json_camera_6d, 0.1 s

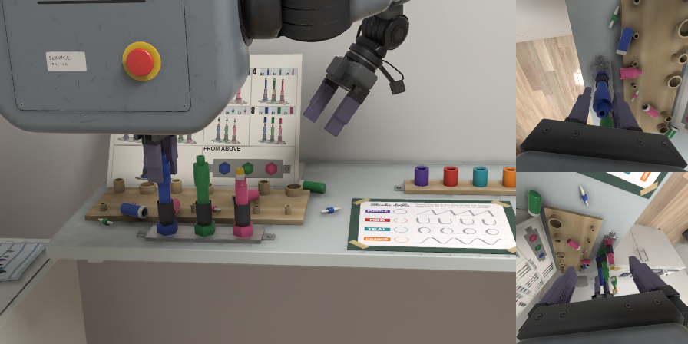R 121 -97 1543, -55 83 8, 32 30 -90, 94. L -176 -1 1516, 4 94 33, 44 -31 84, 39. Base. Camera 621, -4 -94 -33
{"right": {"position": [0.121, -0.097, 1.543], "rotation": [0.769, 0.471, 0.433, 0.320, 0.304, -0.897], "gripper": 0.094}, "left": {"position": [-0.176, -0.001, 1.516], "rotation": [-0.897, -0.111, 0.428, 0.441, -0.314, 0.841], "gripper": 0.039}, "base": [0.000, 0.000, 0.000]}

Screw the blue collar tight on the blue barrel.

{"right": {"position": [0.121, -0.097, 1.543], "rotation": [0.769, 0.471, 0.433, 0.320, 0.304, -0.897], "gripper": 0.094}, "left": {"position": [-0.176, -0.001, 1.516], "rotation": [-0.997, 0.008, 0.080, 0.073, -0.328, 0.942], "gripper": 0.039}, "base": [0.000, 0.000, 0.000]}
